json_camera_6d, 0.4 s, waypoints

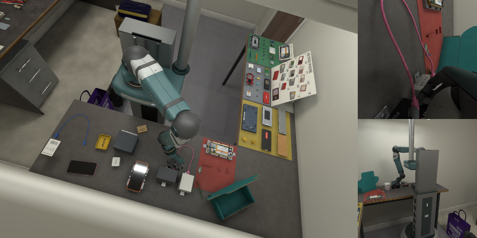R -34 304 1036, -32 86 39, 95 29 15, 1, tips 20 35 106, 19 58 108, 7 45 63. Base. Camera 1102, 14 -43 -89
{"arm": {"position": [-0.034, 0.304, 1.036], "rotation": [-0.012, -0.421, 0.907, 0.946, 0.288, 0.146], "gripper": 0.001, "thumb": [0.020, 0.035, 0.106], "index": [0.019, 0.058, 0.108], "middle": [0.007, 0.045, 0.063]}, "base": [0.000, 0.000, 0.000]}

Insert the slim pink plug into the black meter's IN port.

{"arm": {"position": [-0.031, 0.311, 1.034], "rotation": [-0.008, -0.417, 0.909, 0.946, 0.292, 0.143], "gripper": 0.000, "thumb": [0.019, 0.056, 0.093], "index": [0.023, 0.037, 0.092], "middle": [0.007, 0.045, 0.063]}, "base": [0.000, 0.000, -0.001]}
